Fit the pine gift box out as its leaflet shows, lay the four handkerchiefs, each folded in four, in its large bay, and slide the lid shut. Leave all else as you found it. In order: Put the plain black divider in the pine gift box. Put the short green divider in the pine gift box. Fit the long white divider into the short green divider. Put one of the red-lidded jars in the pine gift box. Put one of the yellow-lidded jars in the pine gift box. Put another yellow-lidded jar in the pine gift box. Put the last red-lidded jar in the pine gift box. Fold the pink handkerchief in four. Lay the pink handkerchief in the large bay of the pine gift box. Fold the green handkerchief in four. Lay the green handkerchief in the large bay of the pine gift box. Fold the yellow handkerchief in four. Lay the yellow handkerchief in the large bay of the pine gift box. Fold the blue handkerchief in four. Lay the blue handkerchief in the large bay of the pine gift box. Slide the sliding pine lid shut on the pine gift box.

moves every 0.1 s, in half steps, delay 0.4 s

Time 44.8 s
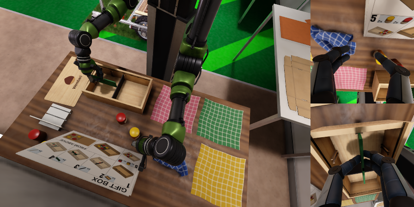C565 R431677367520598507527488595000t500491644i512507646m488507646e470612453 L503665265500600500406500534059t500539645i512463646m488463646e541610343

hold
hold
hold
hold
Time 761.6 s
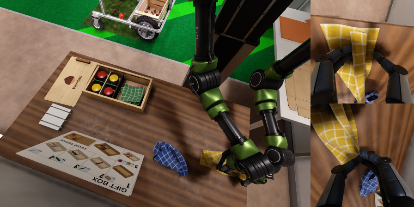C565 R592679249490596473464471411000t500496645i512503647m488503646e559617329 L625698243489599504469501405050t500534646i512467646m488467646e643632343

L496498493
hold
hold
hold
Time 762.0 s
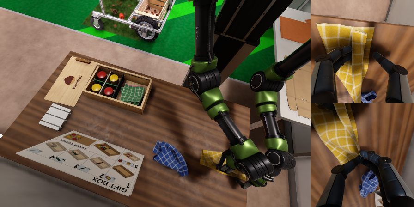C565 R592679250490596473464471411000t500496645i512503647m488503646e558617329 L624698240489599504469501405050t500534646i512467646m488467646e643633341

L500496503t500498500i500502501m500502501
R499500501 L501494504t500494499i500504500m500504500
R497502503 L503488506499502501500t500498500i500502500m500502500
R497504503 L505484509499504501500t500494499i500505499m500505499
R496506501 L508480509500508500500t500497500i500503500m500503500
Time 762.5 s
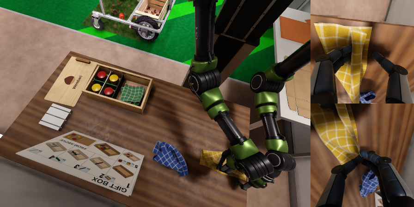C565 R592679250490596473464471411000t500496645i512503647m488503646e559617329 L623698239489599504469501405050t500534646i512467646m488467646e643633340

R494508503 L511480509500514500500t500489500i500511500m500511500
R494508503500502500500 L511482509501524499500t500497500i500502500m500502500
R494506503501502499500 L511482506503534497500t500489497i500508498m500509498
R496506501 L510484504503542497500t500496500i500504500m500504500
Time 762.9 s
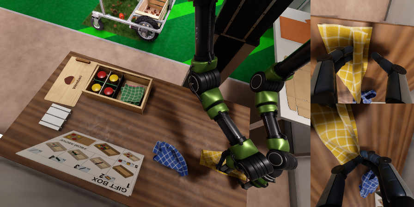C565 R592679250490596473464471411000t500496645i512503647m488503646e558617329 L624696240488599504468500405041t500529645i512471646m488471646e643633340

R496506501501500499500 L510484504503546497500
R496508501503500500500 L510486504503548497500i500502501m500502501
R496508501504500499500 L511484506504548496500t500497500i500502500m500502500
R496508501 L511484506504546496500t500488495i500509497m500509497
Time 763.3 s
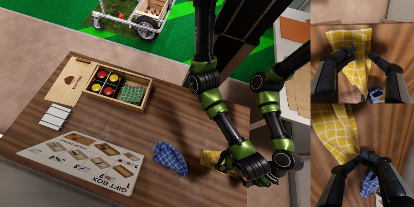C565 R591681250490596473464471411000t500496645i512503647m488503646e558617329 L626693241490599507455501411025t500520644i512478645m488478645e642633340

R496508501 L511484503504546496500t500497499i500502499m500502499
R496508501501500499500 L510488504506546497500t500504501i500499501m500499501
R496506501 L510490504506546497500
R496506501504500499500 L507492504506546497500t500505502
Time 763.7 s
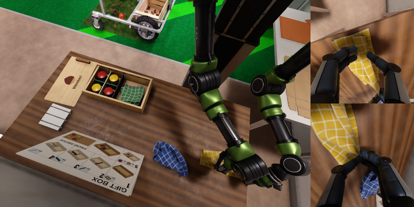C565 R590682249491596475464473411000t500496645i512503647m488503646e558617328 L628691242494599511432504426019t500517645i512481646m488481646e642633336

R497508503 L506494503506546497500
R497508503 L503498503504548499500
R494508503501500499500 L500504503506548500500
R494508503503500497500 L500506503507546502500
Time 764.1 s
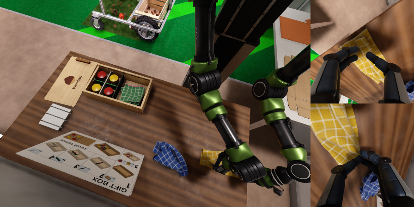C565 R590684249491597476463474411000t500496645i512503647m488503646e558616328 L630689242500599514416507447019t500518645i512482646m488482646e643632331

R496506501 L497510503507546502500
R496506501504500499500 L497510503507546502500
R496506501 L497512503507546502500
R496506501 L499514501506538500500
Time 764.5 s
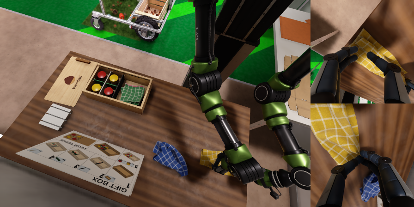C565 R589686249492597478463476410000t500496645i512503647m488503646e558616327 L631689242505599516404509472020t500519646i512482647m488482647e643632326

R496506501 L497518503504528502500
R497506503 L497518503
R497504503 L498518504
R497502503 L500516503500502500500
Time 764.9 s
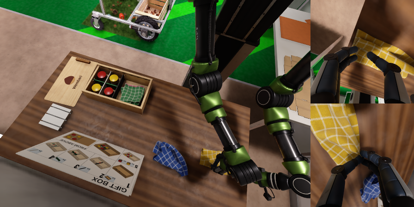C565 R589687249493598480463478410000t500496645i512503647m488503646e558615325 L631691243508598519400509498020t500519646i512482647m488482647e643631320

hold
L499506501
R500500503 L499502501
hold
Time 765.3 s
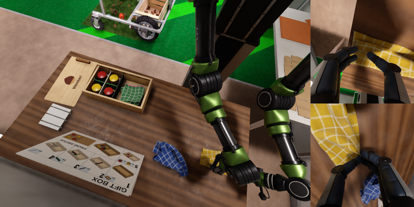C565 R589688249492598480463479410000t500496645i512503647m488503646e558614325 L631695243509598519401508507020t500519646i512482647m488482647e642630317

hold
hold
L498500504
L497502508
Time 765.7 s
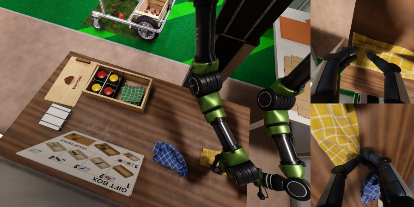C565 R588688249492598480463479410000t500496645i512503647m488503646e558614325 L631696243510598519401508508020t500519646i512482647m488482647e642630317

L497504511
L497506514500500497500
L497508511
L498508507
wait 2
